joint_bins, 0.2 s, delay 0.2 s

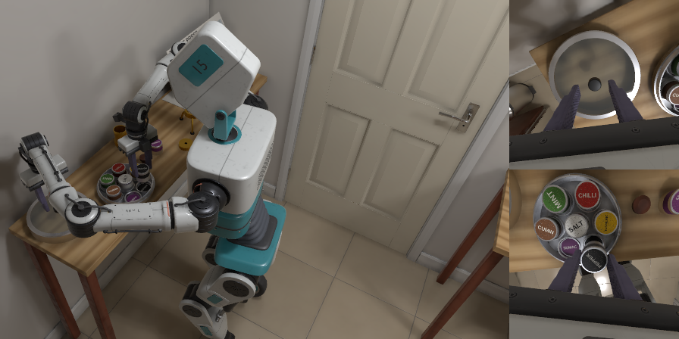R joints 111 15 -99 105 -71 81 -67, 372 -7 108, 0 0 -100, -44 -90 0, 49. L joints 93 30 -85 67 90 -97 11, 576 217 91, -1 1 -100, -44 -90 0, 54. Torso joints 334. Base. Camera -236 985 1305, 14 -68 -72, -95 -28 9

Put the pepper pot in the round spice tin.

124 128 125 129 123 124 129 82 128 128 128 128 128 128 128 107 128 128 128 128
